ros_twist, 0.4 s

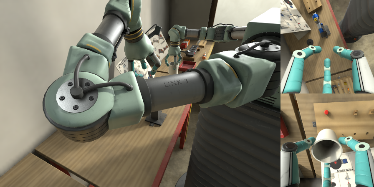R 594 -319 136, 0 0 -100, 27 96 0, 65, tips 0 -41 146, 35 20 146, -35 20 146. L 361 235 383, 10 -38 -92, -93 -36 5, 35, tips 0 26 147, 22 -13 147, -22 -12 147. Base. Camera 4 616 644, 59 -57 -57, -72 -69 -6

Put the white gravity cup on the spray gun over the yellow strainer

right_twist: {linear: {x: 0.001, y: -0.001, z: 0.058}, angular: {x: 0.00, y: 0.00, z: 0.00}}
right_gripper: {position: 0.051}
right_thumb: {thumb_x: 0.000, thumb_y: -0.016, thumb_z: 0.006}
right_index: {index_x: 0.022, index_y: 0.012, index_z: 0.009}
right_middle: {middle_x: -0.021, middle_y: 0.012, middle_z: 0.009}
left_twist: {linear: {x: 0.000, y: 0.000, z: 0.000}, angular: {x: 0.00, y: 0.00, z: 0.00}}
left_gripper: {position: 0.035}
left_thumb: {thumb_x: 0.000, thumb_y: 0.000, thumb_z: 0.000}
left_index: {index_x: 0.000, index_y: 0.000, index_z: 0.000}
left_middle: {middle_x: 0.000, middle_y: 0.000, middle_z: 0.000}
cmd_vel: {linear: {x: 0.000, y: 0.000}, angular: {z: 0.000}}
